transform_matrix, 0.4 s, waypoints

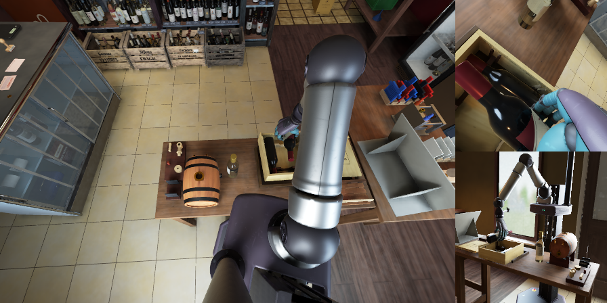R 520 -2 161, 20 -43 -88, -21 86 -46, 48, tips 15 16 124, 20 79 125, 4 79 126, -13 79 121, -27 74 109. Base. Camera 3 170 940, 42 11 -90, 25 -97 0
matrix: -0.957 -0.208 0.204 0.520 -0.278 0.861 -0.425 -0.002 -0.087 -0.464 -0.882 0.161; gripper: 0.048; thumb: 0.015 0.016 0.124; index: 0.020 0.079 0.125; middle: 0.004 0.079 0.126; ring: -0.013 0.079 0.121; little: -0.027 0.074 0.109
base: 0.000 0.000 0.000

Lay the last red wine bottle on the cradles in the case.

matrix: -0.894 -0.336 0.297 0.518 -0.444 0.752 -0.487 -0.070 -0.060 -0.567 -0.822 0.143; gripper: 0.033; thumb: 0.016 0.055 0.111; index: 0.020 0.057 0.121; middle: 0.004 0.066 0.123; ring: -0.012 0.074 0.121; little: -0.027 0.075 0.109
